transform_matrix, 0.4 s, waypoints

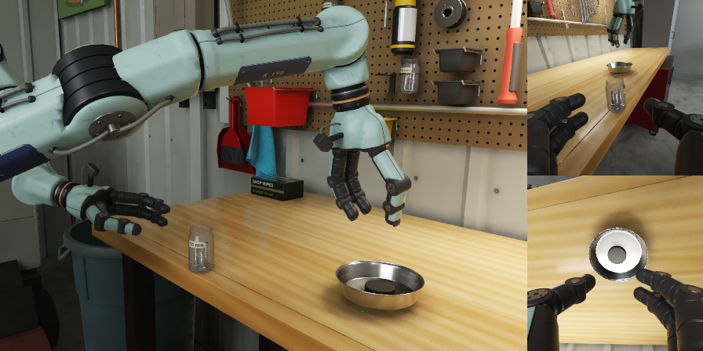R 750 -584 164, 25 -12 -96, 22 97 -7, 57, tips 0 -40 176, 15 39 178, -15 39 178. L 550 -171 89, 50 -84 -21, -86 -51 0, 84, tips 0 54 177, 15 -53 178, -15 -52 178. Camera 115 -1002 352, 67 73 -18, 74 -67 1
right matrix: -0.943 0.223 0.246 0.750 0.199 0.972 -0.122 -0.584 -0.267 -0.066 -0.961 0.164; gripper: 0.057; thumb: 0.000 -0.040 0.176; index: 0.015 0.039 0.178; middle: -0.015 0.039 0.178
left matrix: 0.104 -0.858 0.504 0.550 -0.182 -0.514 -0.838 -0.171 0.978 -0.004 -0.210 0.089; gripper: 0.084; thumb: 0.000 0.054 0.177; index: 0.015 -0.053 0.178; middle: -0.015 -0.052 0.178

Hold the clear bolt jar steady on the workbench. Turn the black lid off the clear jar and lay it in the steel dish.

right matrix: -0.943 0.225 0.245 0.749 0.200 0.972 -0.122 -0.583 -0.265 -0.067 -0.962 0.165
left matrix: 0.104 -0.859 0.502 0.548 -0.181 -0.513 -0.839 -0.170 0.978 -0.003 -0.208 0.092; gripper: 0.085; middle: -0.015 -0.053 0.178
